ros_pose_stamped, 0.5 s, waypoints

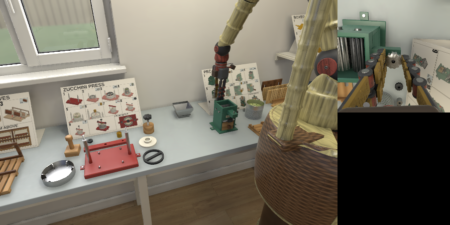R 597 112 165, 0 0 -100, 98 17 0, 27. Base. Camera -458 631 690, 86 -18 -48, -22 -98 -4
pose: {position: {x: 0.5969, y: 0.1124, z: 0.1651}, orientation: {x: 0.643, y: 0.766, z: 0.001, w: 0.001}}
gripper: {position: 0.0271}
base: {forward: 0.0000, left: 0.0000, turn_left: 0.000}

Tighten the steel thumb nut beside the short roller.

pose: {position: {x: 0.5964, y: 0.1123, z: 0.1653}, orientation: {x: 0.953, y: 0.302, z: 0.004, w: -0.001}}
gripper: {position: 0.0162}
base: {forward: 0.0001, left: -0.0002, turn_left: 0.000}
